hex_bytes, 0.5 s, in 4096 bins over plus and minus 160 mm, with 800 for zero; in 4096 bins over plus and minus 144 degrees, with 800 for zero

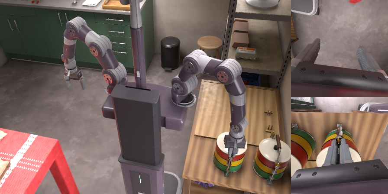R 384 1196 876, 0 100 -1, -100 1 7, 10. L -507 1129 1395, 0 100 0, -96 0 28, 94. Base. Camera 1396, -3 67 75, 100 5 0

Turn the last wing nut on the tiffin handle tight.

801801811805800AD1EB1800800800800800800000800800800
